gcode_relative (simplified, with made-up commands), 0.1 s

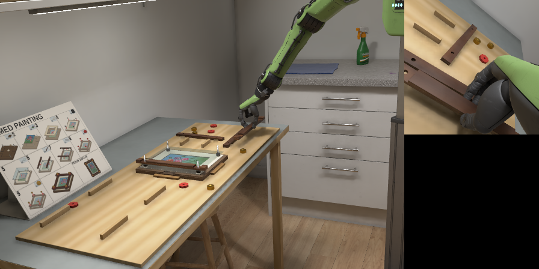R 62 -695 64, -3 1 -100, 36 -93 -2, 19, tips 15 28 124, 24 62 126, 6 62 125, -10 41 59. Base. Camera 1429 679 648, -60 -74 -30, -76 64 -7

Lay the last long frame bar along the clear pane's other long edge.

G91 G1 X0.7 Y1.9 Z9.2 A0.1 B0.9 C-0.7 S4.1
